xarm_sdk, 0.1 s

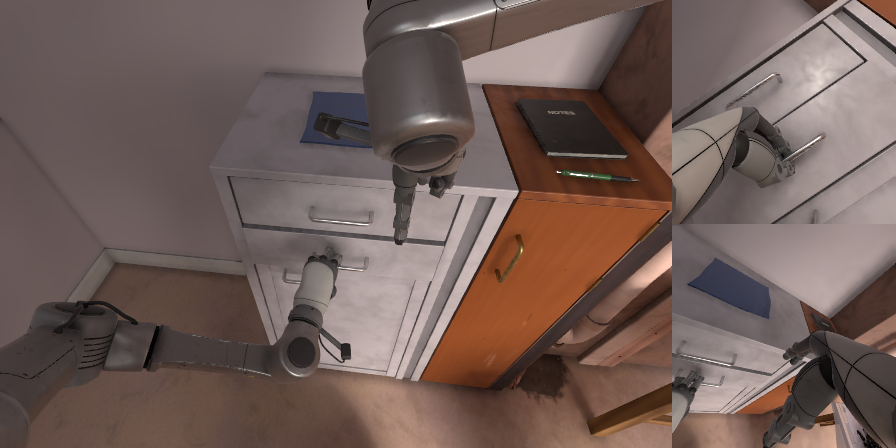R 491 -57 349, 1 -3 -100, 91 -41 2, 104, tips 9 -10 133, 25 112 135, 7 113 136, -11 44 71. L 580 68 58, 80 -9 -59, -59 6 -81, 0, tips 17 -41 134, 24 -57 133, 6 -55 132, -11 -47 60. Camera 135 10 685, 67 8 -74, 12 -99 0
right.set_servo_cartesian([491.4, -56.6, 348.7, 178.9, 1.2, 66.1])
right.set_gripper_position(850)
right.move_thumb(8.7, -10.3, 132.8)
right.move_index(25.4, 112.4, 134.8)
right.move_middle(7.2, 112.8, 135.5)
right.move_ring(-11.2, 43.6, 71.4)
left.set_servo_cartesian([580.4, 68.1, 58.5, -126.2, -0.3, -96.6])
left.set_gripper_position(0)
left.move_thumb(17.0, -41.2, 133.9)
left.move_index(24.2, -57.2, 133.4)
left.move_middle(6.1, -55.3, 132.3)
left.move_ring(-10.6, -46.7, 60.3)

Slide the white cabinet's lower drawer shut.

right.set_servo_cartesian([491.2, -56.7, 348.7, 178.9, 1.1, 66.1])
right.move_thumb(9.0, -9.9, 133.2)
right.move_index(25.9, 112.1, 135.5)
right.move_middle(7.1, 112.7, 135.0)
right.move_ring(-11.2, 43.3, 70.7)
left.set_servo_cartesian([587.3, 68.3, 61.5, -126.3, -0.2, -96.6])
left.move_thumb(18.1, -57.8, 128.1)
left.move_index(24.1, -55.8, 133.0)
left.move_middle(5.9, -53.9, 131.9)
left.move_ring(-11.0, -46.1, 60.4)
